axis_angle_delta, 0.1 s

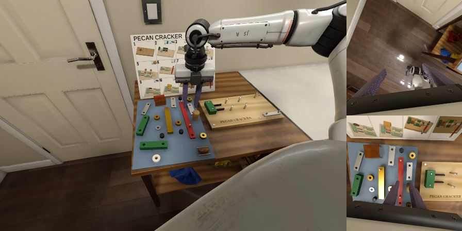R 466 -306 79, 0 -1 -100, -44 -90 1, 35. L 347 349 190, 0 0 -100, 33 -94 0, 128. Base. Head -29 46. Camera 140 -40 438, 61 -34 -72, -49 -87 0

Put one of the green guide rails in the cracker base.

right position: 1.0 4.7 0.0; rotation: 0.17 -0.01 -0.99 3.5
left position: 0.0 0.0 0.0; rotation: -1.00 0.04 -0.01 0.1
base: 0.0 0.0 0.0
